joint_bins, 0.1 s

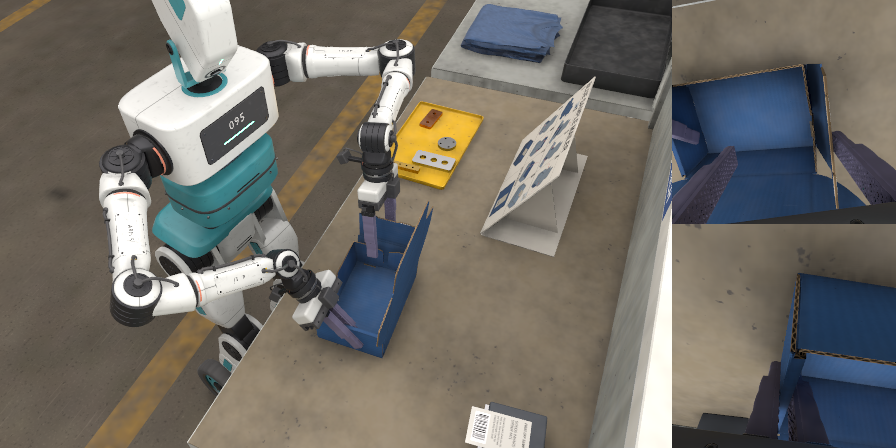R joints 81 42 -106 110 36 -56 76, 555 -133 40, 61 15 -78, -24 97 -1, 9. L joints 94 30 -91 100 89 -80 84, 487 68 157, 14 -14 -98, -22 96 -17, 110. Torso joints 360. Base. Camera 1008 -685 1187, -45 52 -73, 80 60 -7

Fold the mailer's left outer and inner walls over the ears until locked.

128 128 128 128 128 128 128 0 129 123 127 123 130 126 127 219 128 128 128 128
